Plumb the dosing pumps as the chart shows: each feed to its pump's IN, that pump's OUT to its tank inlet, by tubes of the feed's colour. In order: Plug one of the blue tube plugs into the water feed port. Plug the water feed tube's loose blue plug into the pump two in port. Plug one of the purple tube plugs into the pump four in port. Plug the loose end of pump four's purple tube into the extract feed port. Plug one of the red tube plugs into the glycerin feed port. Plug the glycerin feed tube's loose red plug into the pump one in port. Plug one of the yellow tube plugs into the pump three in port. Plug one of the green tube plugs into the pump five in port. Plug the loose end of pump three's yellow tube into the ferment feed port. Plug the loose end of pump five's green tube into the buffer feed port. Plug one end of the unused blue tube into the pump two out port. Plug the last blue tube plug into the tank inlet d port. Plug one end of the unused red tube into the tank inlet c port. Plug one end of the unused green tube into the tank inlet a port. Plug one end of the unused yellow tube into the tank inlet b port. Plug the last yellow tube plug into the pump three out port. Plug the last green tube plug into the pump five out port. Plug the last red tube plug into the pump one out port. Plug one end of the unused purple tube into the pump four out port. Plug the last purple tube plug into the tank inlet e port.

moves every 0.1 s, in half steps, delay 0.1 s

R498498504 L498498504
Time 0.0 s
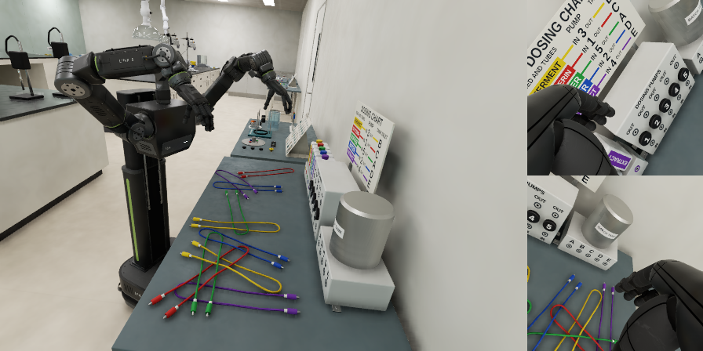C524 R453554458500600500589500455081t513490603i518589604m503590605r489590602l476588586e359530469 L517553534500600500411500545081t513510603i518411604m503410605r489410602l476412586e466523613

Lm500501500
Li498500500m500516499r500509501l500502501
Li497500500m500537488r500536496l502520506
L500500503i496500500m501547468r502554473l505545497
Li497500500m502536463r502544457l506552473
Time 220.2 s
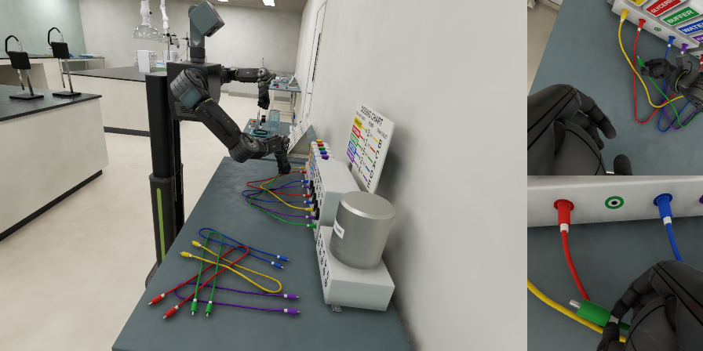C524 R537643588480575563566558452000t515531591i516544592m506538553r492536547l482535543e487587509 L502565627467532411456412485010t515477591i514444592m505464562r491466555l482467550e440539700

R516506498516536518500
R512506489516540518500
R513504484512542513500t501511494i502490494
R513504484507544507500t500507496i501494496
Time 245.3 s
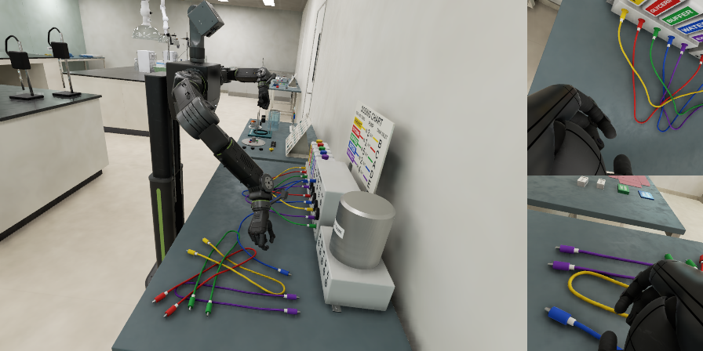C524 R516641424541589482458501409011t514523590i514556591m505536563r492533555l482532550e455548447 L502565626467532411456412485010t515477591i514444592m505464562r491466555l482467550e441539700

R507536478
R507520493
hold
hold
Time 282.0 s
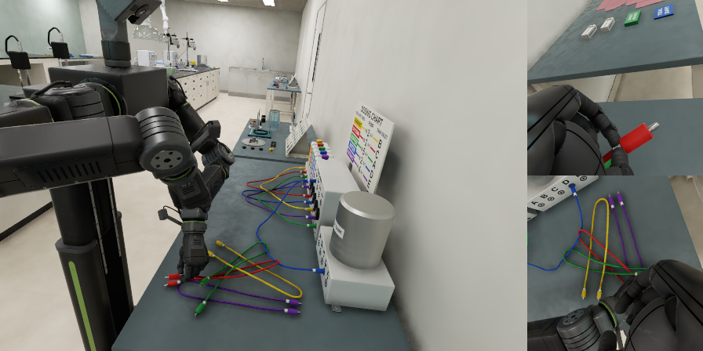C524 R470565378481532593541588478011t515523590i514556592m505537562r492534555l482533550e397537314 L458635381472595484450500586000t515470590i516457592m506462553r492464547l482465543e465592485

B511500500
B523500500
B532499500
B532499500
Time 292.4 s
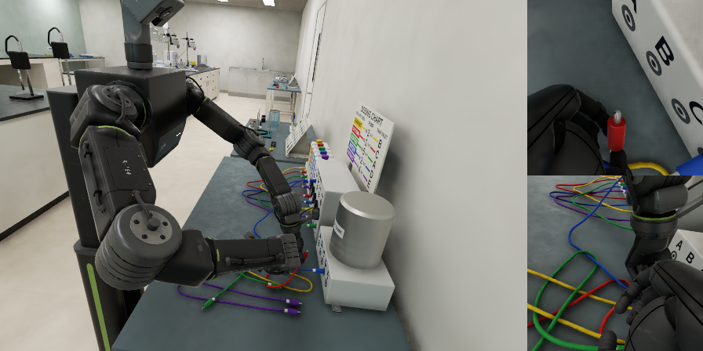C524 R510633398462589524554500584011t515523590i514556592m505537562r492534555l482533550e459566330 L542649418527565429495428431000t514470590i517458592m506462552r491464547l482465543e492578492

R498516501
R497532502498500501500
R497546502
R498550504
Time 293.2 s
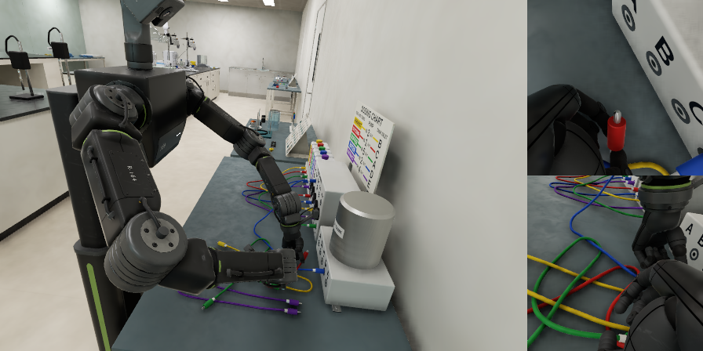C524 R510643398461589524554500584011t515523590i514556592m505537562r492534555l482533550e459572334 L542649418527565429495428431000t514470590i517458592m506462552r491464547l482465543e492578492

hold
hold
R490508507
R482518513
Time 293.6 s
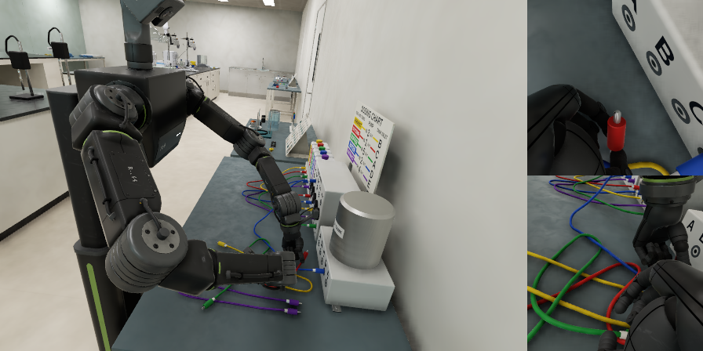C524 R510644398461589524554500584011t515523590i514556592m505537562r492534555l482533550e459572334 L542649418527565429495428431000t514470590i517458592m506462552r491464547l482465543e492578492

R472528520
R469532522
R471534521
R476532517
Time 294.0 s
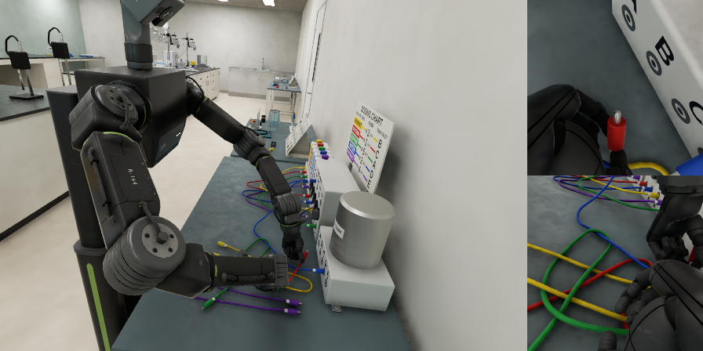C524 R506649401461589524554500584011t515523590i514556592m505537562r492534555l482533550e458574334 L542649418527565429495428431000t514470590i517458592m506462552r491464547l482465543e492578492

R484530512
R490526507t500502500i500498500
R495520503i501497499
R498514501i500498500
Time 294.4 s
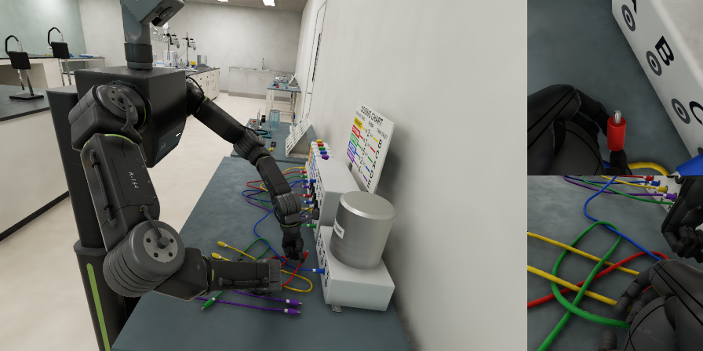C524 R504654402461589524554500584010t515524590i514555592m505537562r492534555l482533550e457577336 L542649418527565429495428431000t514470590i517458592m506462552r491464547l482465543e492578492

Rt500503499i500497499
Rt500507497i501493497m500500498r500500498l500500498
Rt499500500i500499500m499500500r500500501l500501500
Rt500499501i500499501m500500501r500500501l500500501
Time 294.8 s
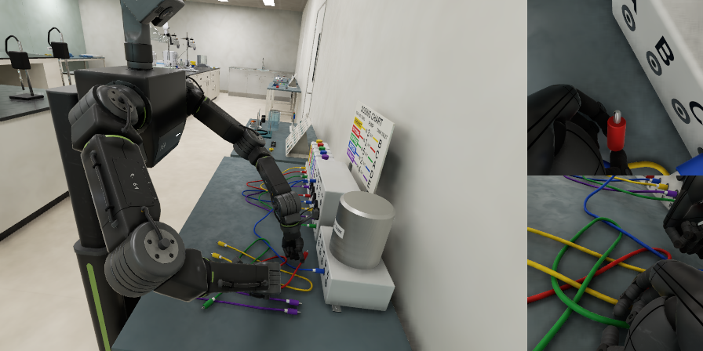C524 R504656402461589524554500584002t515528589i515550590m505536561r492534554l482533549e457578337 L542649418527565429495428431000t514470590i517458592m506462552r491464547l482465543e492578492

Rt500501502i500498502m500500501l500500501
Ri500496501
Rt500504500i500495500
Rt500504500i501495500
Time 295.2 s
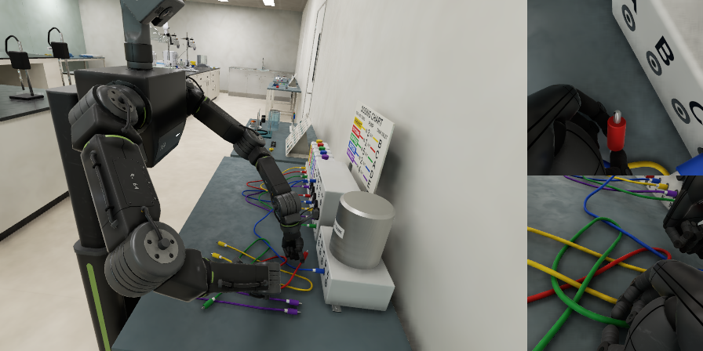C524 R504656402461589524554500584001t515529590i515548592m505536562r492534556l482533550e457578337 L542649418527565429495428431000t514470590i517458592m506462552r491464547l482465543e492578492

Rt500504500i501495500
Ri501495499
Rt500504499i501494498
Rt500505499i500499499
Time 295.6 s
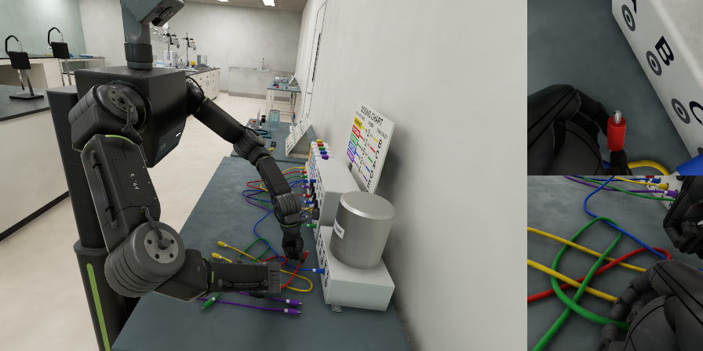C524 R504656402461589524554500584000t515531591i516546593m505536562r492534556l482533550e457578337 L542649418527565429495428431000t514470590i517458592m506462552r491464547l482465543e492578492

Rt500503498i500496498
Rt500506497i501493496m500500498r500500498l500500498
Rt500506496m500500497l501500498
Rr500500497
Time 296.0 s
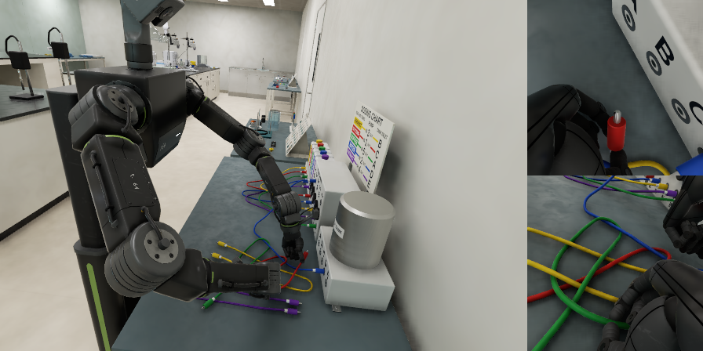C524 R504656402461589524554500584000t515531591i516546593m505536561r492534555l482533549e457578337 L542649418527565429495428431000t514470590i517458592m506462552r491464547l482465543e492578492

Rm500500497l501501498
Rt500507496i501492495r500500498l501500498
Rm500500497r500500498
R497500502r500500498l500500498
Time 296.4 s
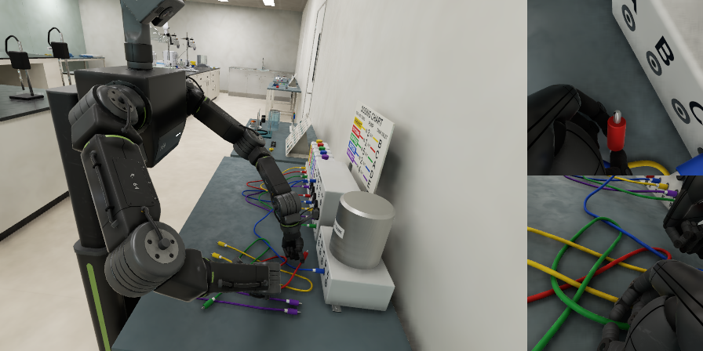C524 R504656402461589524554500584000t515531591i515545593m505536558r492534552l483533547e457578337 L542649418527565429495428431000t514470590i517458592m506462552r491464547l482465543e492578492

R492496503t501508496m500500497r500500498l500500498
R483492504r500500498
R473486504i502491495m500500498r500500498l500500498e493484483
R465480506m500501498r500500498
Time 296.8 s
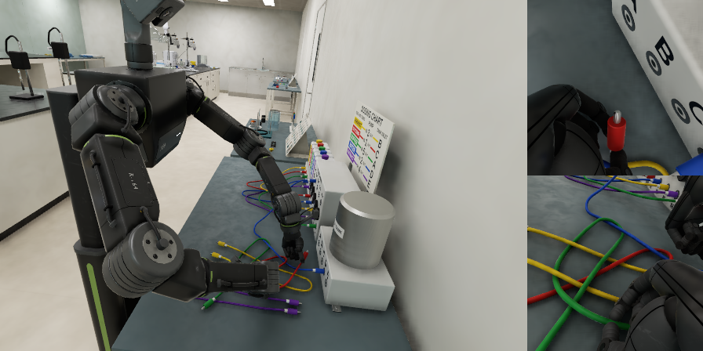C524 R502655403461589524554500584000t515531591i516545593m505536555r492534550l482533545e457578336 L542649418527565429495428431000t514470590i517458592m506462552r491464547l482465543e492578492

R466470504r500501498l500501499
R472464505t501509495l500501499
R482464503t501510495i502490494
R490466503t501511494i502489493r500501499l500501499
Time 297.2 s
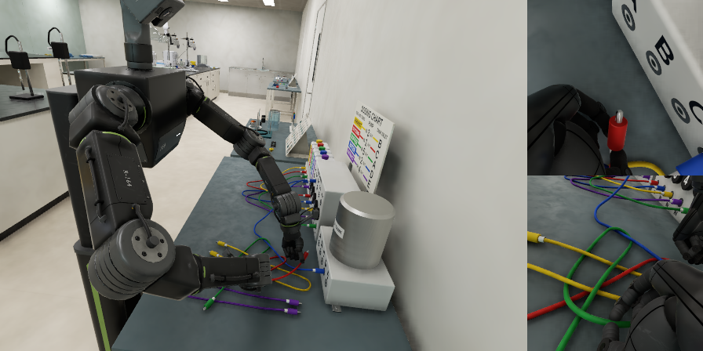C524 R497650403462589524554500584000t515531591i516545593m505537553r492534548l482534543e455574332 L542649418527565429495428431000t514470590i517458592m506462552r491464547l482465543e492578492

R495464503
R498464501t501512493i502488492
R498472501r499501499
hold
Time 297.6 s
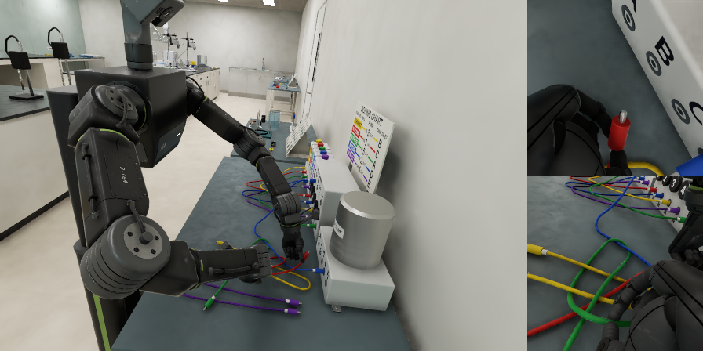C524 R497644403462589524554500584000t515531591i516545592m505537553r492535547l482535543e454571329 L542649418527565429495428431000t514470590i517458592m506462552r491464547l482465543e492578492

R497492502
hold
Rt501513493i502487492
hold
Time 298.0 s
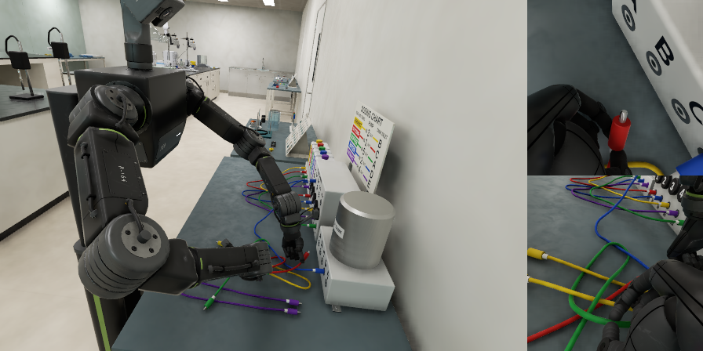C524 R497643403461589524554500584000t515531591i516545592m505537553r491536547l482535543e454570329 L542649418527565429495428431000t514470590i517458592m506462552r491464547l482465543e492578492

R496498501
R484496502499502498500t501513492i502487491
R468496500499506498500
R460496499499518498500
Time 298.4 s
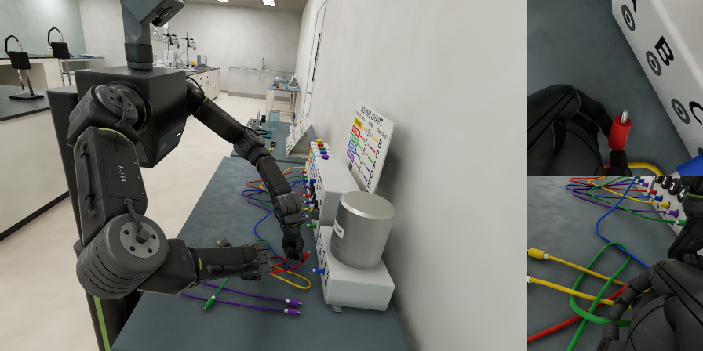C524 R496643403462589524554500584000t515531591i516545593m505537553r491536547l482535543e453570328 L542649418527565429495428431000t514470590i517458592m506462552r491464547l482465543e492578492

R462496498499530498500
R467496499499540498500
R473498500499544498500
R476500500499546498500
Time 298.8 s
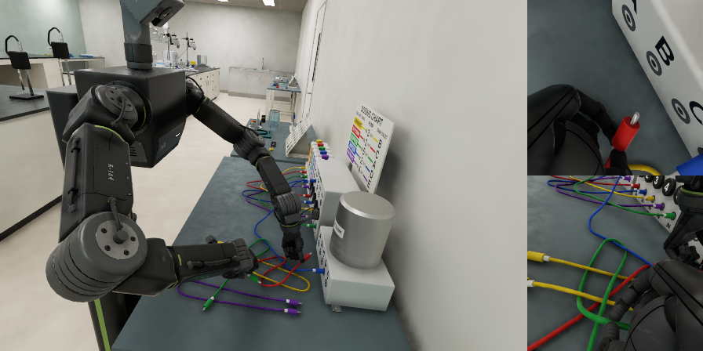C524 R490643402468590530568501573000t515531591i516545593m505537553r491536547l482535543e447567324 L542649418527565429495428431000t514470590i517458592m506462552r491464547l482465543e492578492

R477498502500546500500
R478498503500544500500
R478500503499544498500
R480502502499546498500
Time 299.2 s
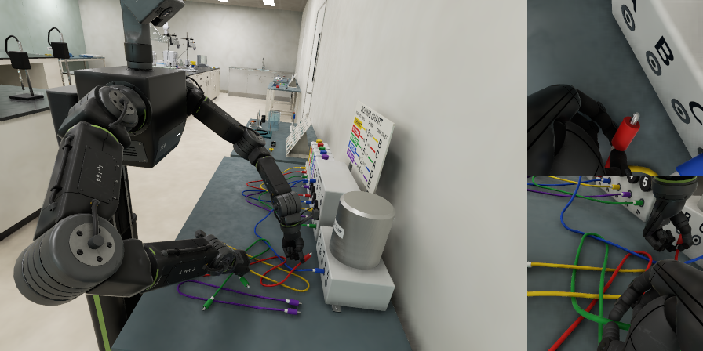C524 R486643402476590537585501553000t515531591i516545592m505537553r491536547l482535543e440566321 L542649418527565429495428431000t514470590i517458592m506462552r491464547l482465543e492578492

R483504500498548497500
R484504499498548497500
R486504500496546498500
R486504500497546500500
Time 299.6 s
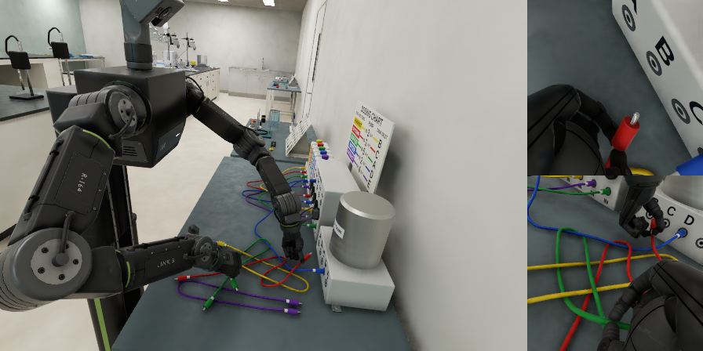C524 R484644402488591540596501528000t515531591i516545592m505537553r491536547l482535543e429573322 L542649418527565429495428431000t514470590i517458592m506462552r491464547l482465543e492578492

R486506500497546500500e451536520
R486508500497548500500e453536524
R486508500496546498500
R486508500496546498500
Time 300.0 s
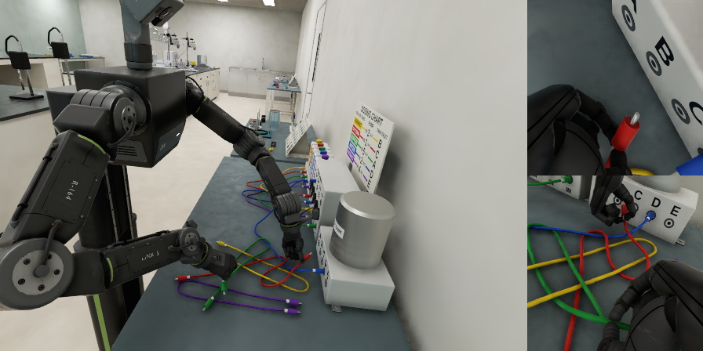C524 R482645402499591541600501500000t515531591i516545592m505537553r491536547l482535543e419579325 L542649418527565429495428431000t514470590i517458592m506462552r491464547l482465543e492578492

R487508502497546500500
R487510502497546500500
R487512502497546500500
R487514502497546500500
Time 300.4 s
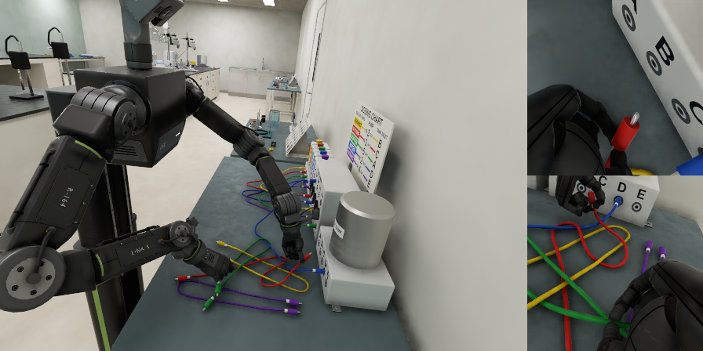C524 R480647402510592538596501473000t515531591i516545592m505537553r491536547l482535543e411586331 L542649418527565429495428431000t514470590i517458592m506462552r491464547l482465543e492578492

R490514503497546500500
R490516503497546502500e469544556
R490518503497546502500e473542559
R491518504497540502500e478538555
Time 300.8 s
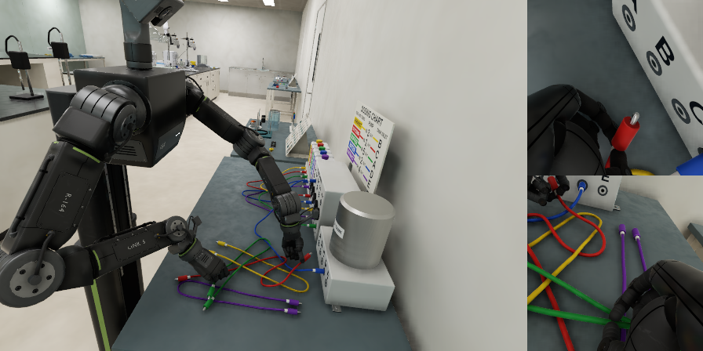C524 R479649402519592533586501448000t515531591i516545592m505537553r491536547l482535543e404593340 L542649418527565429495428431000t514470590i517458592m506462552r491464547l482465543e492578492

R492518503497534500500e483532549
R495520503497522500500e490522534
R497520502
R500516503t500506497i501494496m500500501r500500501l500500501
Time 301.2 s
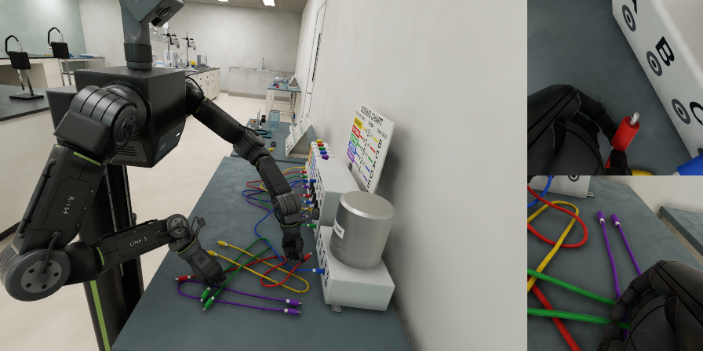C524 R478653402525593528575500433000t515531591i516545592m505537553r491536547l482535543e401599348 L542649418527565429495428431000t514470590i517458592m506462552r491464547l482465543e492578492

R504508502t499489504i499512503m500500505r500499505l501499505
R506502501t498476505i497526503m500499509l501499504
R508496501t498475504i497528503r500499507l501498506
R511494502t499482501
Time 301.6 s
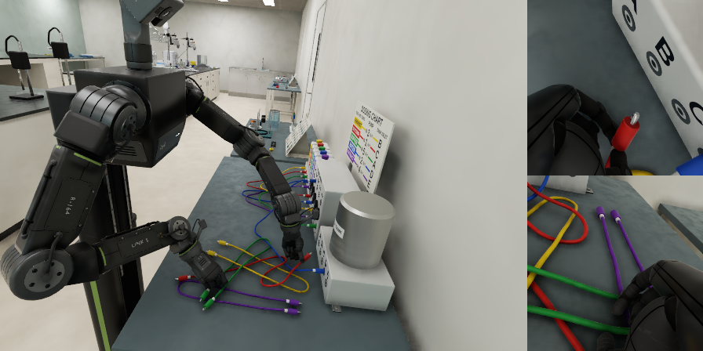C524 R479654402525593528574500433020t513517596i514562596m505537559r491535551l482534546e401599350 L542649418527565429495428431000t514470590i517458592m506462552r491464547l482465543e492578492

R511492502i499507500r500499503l500499502
R511492502l500500501
R510492503
R510486503502500499500
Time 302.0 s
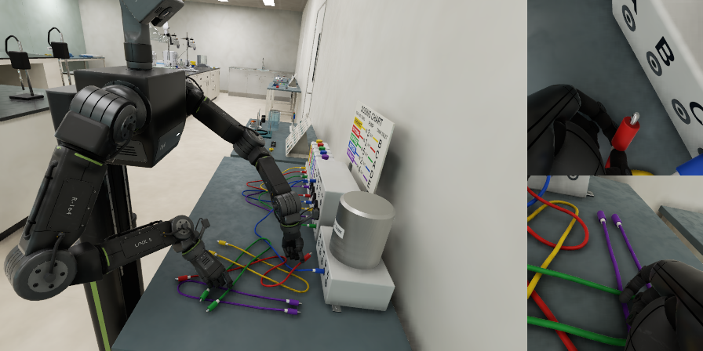C524 R481653402525593527574500433038t513505596i512574596m505536562r491534555l482533550e402600350 L542649418527565429495428431000t514470590i517458592m506462552r491464547l482465543e492578492

R508478501t500502497i501498497
R511466502505500497500t500508495i501492495
R513458501509500491500t501512495i501488496
R513456501509500491500t501512497i501489498
